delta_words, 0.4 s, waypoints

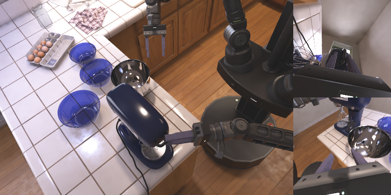R -48 868 817, -2 69 -72, -100 -7 -4, 66. L -7 797 324, -99 -5 -14, 6 -100 -7, 36. Camera 1078, -9 84 54, 99 11 0

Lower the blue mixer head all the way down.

R right 0 L right 52 down 2 away 8 open 30
